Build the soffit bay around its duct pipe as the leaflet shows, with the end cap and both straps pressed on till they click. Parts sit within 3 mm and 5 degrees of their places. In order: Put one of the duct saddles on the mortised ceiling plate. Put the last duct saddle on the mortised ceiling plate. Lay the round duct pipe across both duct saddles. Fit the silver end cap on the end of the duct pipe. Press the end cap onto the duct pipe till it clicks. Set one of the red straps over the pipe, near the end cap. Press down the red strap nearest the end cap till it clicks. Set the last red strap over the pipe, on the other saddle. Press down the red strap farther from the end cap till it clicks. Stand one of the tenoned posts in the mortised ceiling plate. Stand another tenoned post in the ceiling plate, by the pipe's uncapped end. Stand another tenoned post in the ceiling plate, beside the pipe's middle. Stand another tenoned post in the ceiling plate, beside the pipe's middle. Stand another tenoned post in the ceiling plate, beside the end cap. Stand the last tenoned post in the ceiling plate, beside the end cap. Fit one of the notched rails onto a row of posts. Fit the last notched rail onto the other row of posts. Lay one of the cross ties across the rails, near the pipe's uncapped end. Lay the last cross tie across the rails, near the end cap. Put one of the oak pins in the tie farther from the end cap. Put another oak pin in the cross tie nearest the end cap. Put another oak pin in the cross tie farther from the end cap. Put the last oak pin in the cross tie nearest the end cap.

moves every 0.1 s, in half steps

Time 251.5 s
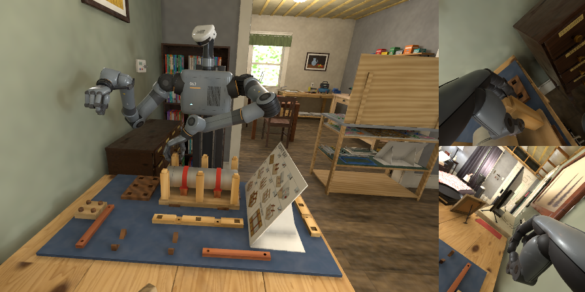C520 R384550456500591459501459409000t516540607i524551608m506544569r487541561e378578563 L448613506499600496600501498042t517482623i526424625m506424625r485427621e555537489

hold
Lt500501501r500497500
hold
L500498500t500499500
L500488500
L500476500
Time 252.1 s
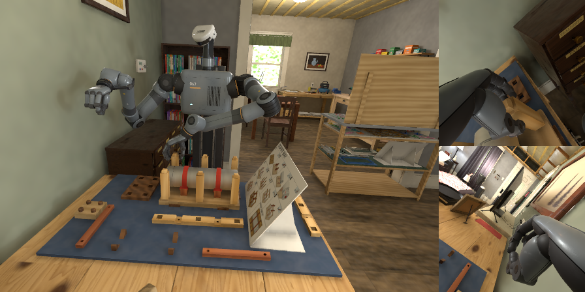C520 R384550456500591459501459409000t516540607i524551608m506544569r487541561e378578563 L448612506499600496600501498044t517483624i526423625m506423625r485423621e555536489

L501462502
L501454502
L500458500
L500468500
hold
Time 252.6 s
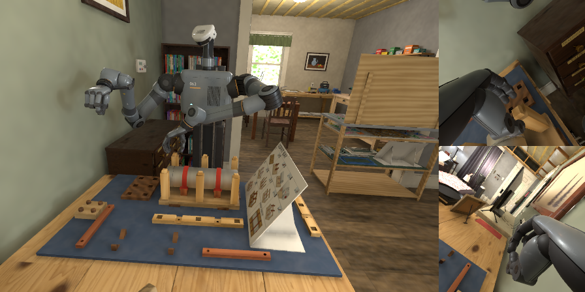C520 R384550456500591458501458409000t516540607i524551608m506544569r487541561e378578563 L448602507499600496600501498044t517483623i526423625m506423625r485423621e556529488

L500494500
hold
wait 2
Le506520504
L499500498e511546510
L500500500e518562516
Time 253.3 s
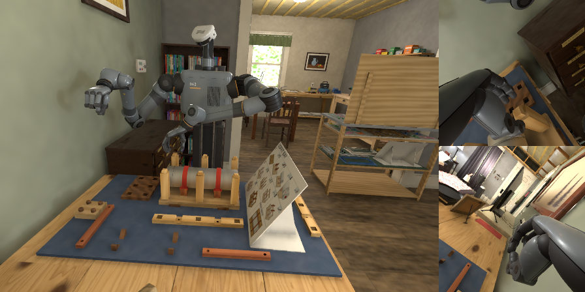C520 R384550456500591459501459409000t516540607i524551608m506544569r487541561e378578562 L448602506499600497600501498044t517483623i526423625m506423625r485423621e558533489

Le518568521
Le515570524
Rt501502500 Le509558522
hold
Ri500498499
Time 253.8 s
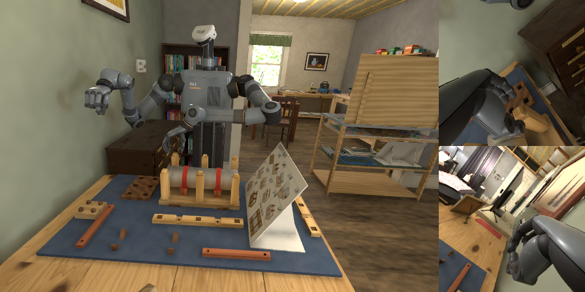C520 R384550456500591459501459409000t516540607i524551608m506544569r487541561e378578562 L448602507499600497600501498044t517483623i526423625m506423625r485423621e561547494

hold
hold
L500482500t500503500i500498500m500498500r500498500
L503464497
L515444485
